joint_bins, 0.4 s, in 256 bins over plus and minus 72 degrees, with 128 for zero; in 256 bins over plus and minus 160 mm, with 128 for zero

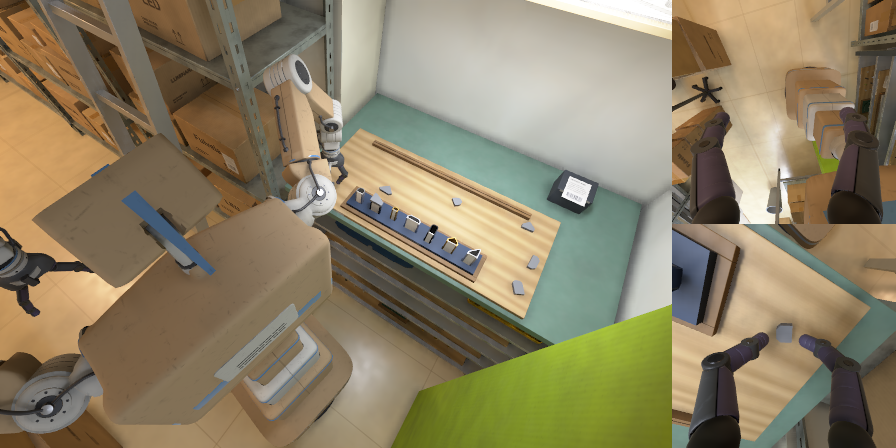R joints 123 24 130 112 32 11 103, 240 -545 50, 0 1 -100, 81 59 0, 35, tips 0 -26 146, 0 26 147. L joints 133 39 -104 122 -84 34 -99, 318 258 255, 0 0 -100, 0 -100 0, 126, tips 0 75 146, 0 -74 147. Torso joints 541. Base. Camera -322 -18 979, 38 -37 -85, -70 -71 0

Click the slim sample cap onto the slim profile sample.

128 128 128 127 128 129 128 70 128 128 128 128 128 128 128 128 128 128 128 128 128 255 128 128 128 128 128 128 128 128 128 128
